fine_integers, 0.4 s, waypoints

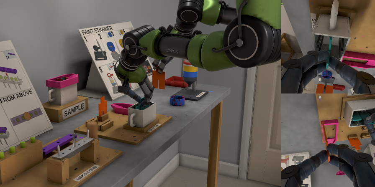R 463 -103 176, 49 13 -86, -13 99 8, 0, tips 0 -7 144, 12 6 146, -12 6 146. L 456 16 94, -3 -52 -85, 100 6 -8, 0, tips 0 7 144, 12 -6 146, -12 -7 146. Camera -154 1020 435, 50 -82 -26, -85 -53 1
46321,-10336,17569,-1460,26138,1506,0,0,-697,14377,1152,619,14627,-1151,643,14606,45635,1628,9422,18507,20120,-6008,0,0,667,14411,1151,-645,14588,-1152,-652,14599

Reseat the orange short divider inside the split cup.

46312,-10338,17572,-1462,26134,1499,0,0,1803,12877,1152,-1866,13138,-1151,-1701,13279,45653,1571,8761,18504,20128,-5975,11,0,-633,13811,1151,655,13987,-1151,748,13899
